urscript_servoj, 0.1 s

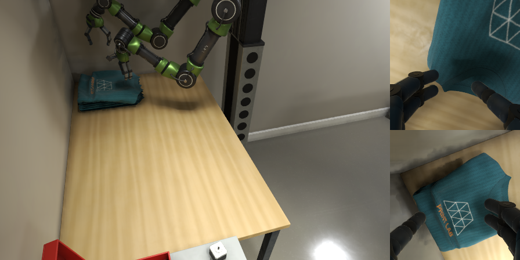R joints -3 36 102 -9 -99 -170, 660 -213 1103, 0 0 -100, -98 20 0, 79, tips 0 -49 146, 12 47 147, -12 48 147. L joints -21 21 105 29 -97 142, 543 -15 991, 0 0 -100, 33 -95 0, 44, tips 0 31 146, 12 -30 147, -12 -30 146. Torso joints 639. Base. Camera 498 1365 1716, -19 -75 -64, -97 23 1
servoj([-0.0445, 0.6248, 1.7847, -0.1601, -1.7225, -2.9720]) # right
rq_move(95) # right
set_thumb([0.000, -0.049, 0.146]) # right
set_index([0.012, 0.047, 0.147]) # right
set_middle([-0.012, 0.048, 0.147]) # right
servoj([-0.3700, 0.3643, 1.8410, 0.5145, -1.6871, 2.4707]) # left
rq_move(166) # left
set_thumb([0.000, 0.031, 0.146]) # left
set_index([0.012, -0.030, 0.147]) # left
set_middle([-0.012, -0.030, 0.146]) # left
set_torso([0.639])
set_base([0.000, 0.000, 0.0000])

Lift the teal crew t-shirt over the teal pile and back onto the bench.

rq_move(94) # right
set_index([0.012, 0.048, 0.147]) # right
servoj([-0.3936, 0.2951, 1.8515, 0.5632, -1.6831, 2.3648]) # left
rq_move(165) # left
set_index([0.012, -0.030, 0.146]) # left
set_base([0.000, 0.000, 0.0001])
